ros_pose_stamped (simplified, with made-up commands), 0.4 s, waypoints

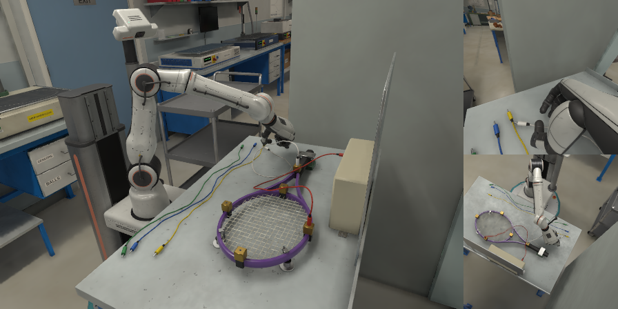R 430 436 50, -37 29 -88, 71 70 -7, 8, tips 25 46 154, 25 88 157, 9 62 105, -14 57 94, -30 56 85. Base. Camera 870 -755 619, -43 79 -44, 89 46 -5
pose: {position: {x: 0.4301, y: 0.4357, z: 0.0503}, orientation: {x: -0.383, y: -0.892, z: -0.060, w: 0.234}}
gripper: {position: 0.0080}
thumb: {thumb_x: 0.0245, thumb_y: 0.0456, thumb_z: 0.1544}
index: {index_x: 0.0250, index_y: 0.0882, index_z: 0.1568}
middle: {middle_x: 0.0087, middle_y: 0.0618, middle_z: 0.1050}
ring: {ring_x: -0.0139, ring_y: 0.0574, ring_z: 0.0937}
little: {little_x: -0.0304, little_y: 0.0557, little_z: 0.0846}
base: {forward: 0.0000, left: 0.0000, turn_left: 0.000}

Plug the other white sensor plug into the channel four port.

pose: {position: {x: 0.4197, y: 0.4433, z: 0.0287}, orientation: {x: -0.300, y: -0.941, z: -0.047, w: 0.149}}
gripper: {position: 0.0085}
thumb: {thumb_x: 0.0246, thumb_y: 0.0456, thumb_z: 0.1551}
index: {index_x: 0.0249, index_y: 0.0880, index_z: 0.1565}
middle: {middle_x: 0.0087, middle_y: 0.0620, middle_z: 0.1054}
ring: {ring_x: -0.0139, ring_y: 0.0575, ring_z: 0.0933}
little: {little_x: -0.0302, little_y: 0.0557, little_z: 0.0847}
base: {forward: 0.0001, left: 0.0000, turn_left: 0.000}
